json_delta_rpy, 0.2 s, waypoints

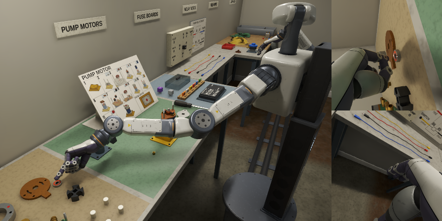R 305 -469 197, 0 0 -100, 100 0 0, 96, tips 15 -12 123, 21 106 124, 4 106 125, -13 107 122, -28 104 102. L 348 973 40, -44 63 -64, -77 -63 -9, 0, tips 33 -78 94, 29 -106 124, 5 -41 64, -10 -37 59, -22 -38 55. Camera -264 1165 608, 60 -64 -48, -73 -69 0

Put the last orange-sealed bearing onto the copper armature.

{"right": {"position": {"x": -0.3, "y": -0.3, "z": -0.3}}, "left": {"position": {"x": 3.0, "y": 2.4, "z": -14.5}, "rotation": {"roll": 0.2, "pitch": 0.0, "yaw": -0.1}, "grip": 0.01, "thumb": {"thumb_x": 0.1, "thumb_y": -0.8, "thumb_z": 0.6}, "index": {"index_x": 0.2, "index_y": -4.2, "index_z": -2.4}, "middle": {"middle_x": 0.0, "middle_y": 0.2, "middle_z": 0.6}, "ring": {"ring_x": 0.0, "ring_y": 0.0, "ring_z": -0.1}, "little": {"little_x": 0.2, "little_y": -0.1, "little_z": 0.0}}}
